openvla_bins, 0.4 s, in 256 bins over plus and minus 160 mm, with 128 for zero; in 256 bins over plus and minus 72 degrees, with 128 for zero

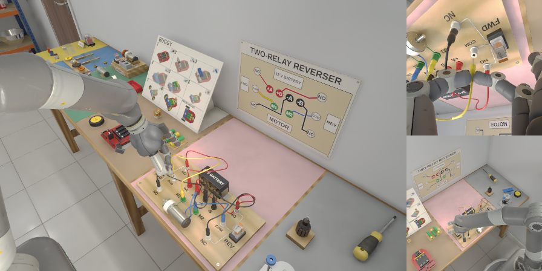R -108 93 836, 41 67 62, -13 -63 77, 1, tips 0 -16 159, 30 94 177, 0 9 162, -30 94 176. Base. Camera 1553, -3 -75 -66

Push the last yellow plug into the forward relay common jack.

128 138 138 127 128 128 0 128 128 128 128 128 128 128 128 128 128 128 128 128 128 128
